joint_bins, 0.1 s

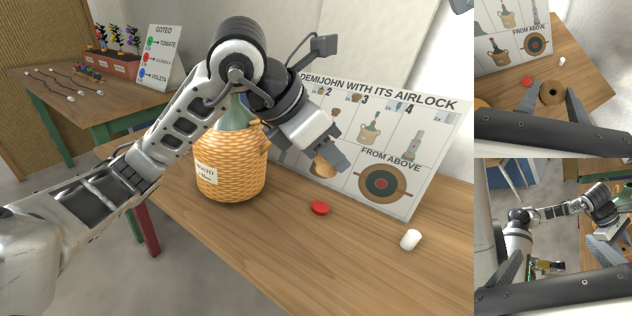R joints 95 14 -24 117 -67 95 22, 219 8 443, -7 79 -61, 100 9 0, 110. L joints 60 30 -33 124 -114 96 21, 438 61 242, 47 -53 -70, -75 -67 0, 44. Torso joints 239. Base. Camera 116 44 430, 71 41 -56, 50 -87 0

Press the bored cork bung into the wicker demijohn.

128 128 128 128 128 128 128 255 131 136 136 126 135 132 127 78 128 128 128 128
